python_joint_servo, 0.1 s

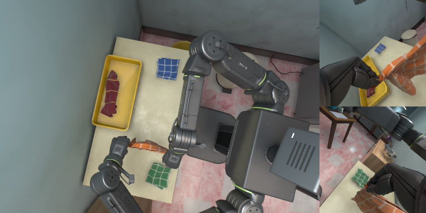R joints 110 16 -93 113 102 -48 10, 347 123 252, 0 0 -100, 3 100 0, 0, tips 12 32 106, 18 43 106, 3 41 106, -10 39 102, -23 39 92. L joints 101 41 -91 81 125 -72 -49, 548 124 253, 0 0 -100, -4 100 0, 0, tips 11 -34 105, 18 -40 105, 3 -40 106, -10 -38 102, -23 -40 92. Torso joints 661. Base. Camera 443 -5 995, 2 -7 -100, -96 -27 0
right.servo_j([1.927, 0.282, -1.619, 1.979, 1.788, -0.843, 0.181])
right.gripper.move(0.000)
right.move_thumb(0.012, 0.032, 0.106)
right.move_index(0.018, 0.043, 0.106)
right.move_middle(0.003, 0.041, 0.106)
right.move_ring(-0.010, 0.039, 0.102)
right.move_little(-0.023, 0.039, 0.092)
left.servo_j([1.762, 0.709, -1.581, 1.417, 2.175, -1.263, -0.861])
left.gripper.move(0.000)
left.move_thumb(0.011, -0.034, 0.105)
left.move_index(0.018, -0.040, 0.105)
left.move_middle(0.003, -0.040, 0.106)
left.move_ring(-0.010, -0.038, 0.102)
left.move_little(-0.023, -0.040, 0.092)
torso.move(0.661)
base.move(0.000, 0.000, 0.000)

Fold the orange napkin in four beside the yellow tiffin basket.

right.servo_j([1.927, 0.282, -1.619, 1.982, 1.791, -0.842, 0.185])
right.move_thumb(0.016, 0.066, 0.088)
right.move_index(0.016, 0.024, 0.097)
right.move_middle(0.004, 0.032, 0.101)
right.move_little(-0.023, 0.040, 0.092)
left.servo_j([1.761, 0.707, -1.580, 1.413, 2.173, -1.261, -0.864])
left.move_thumb(0.017, -0.064, 0.088)
left.move_index(0.015, -0.024, 0.097)
left.move_middle(0.004, -0.030, 0.101)
